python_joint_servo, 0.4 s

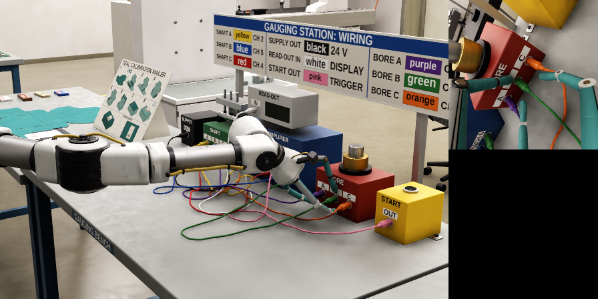R joints 104 58 -92 54 -75 40 -18, 898 -488 895, 77 9 -64, -63 -8 -77, 56, tips 0 -27 196, 34 20 198, -32 18 199. Torso joints 185. Base. Camera 99 -1719 1447, 38 88 -28, 92 -40 -1
arm.servo_j([1.815, 1.019, -1.608, 0.941, -1.317, 0.698, -0.320])
arm.gripper.move(0.056)
arm.move_thumb(0.000, -0.027, 0.196)
arm.move_index(0.034, 0.020, 0.198)
arm.move_middle(-0.032, 0.018, 0.199)
torso.move(0.185)
base.move(0.000, 0.000, 0.000)

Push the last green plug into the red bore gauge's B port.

arm.servo_j([1.840, 1.034, -1.608, 0.963, -1.329, 0.718, -0.300])
arm.gripper.move(0.082)
arm.move_thumb(0.000, -0.057, 0.201)
arm.move_index(0.036, 0.022, 0.200)
arm.move_middle(-0.036, 0.021, 0.200)
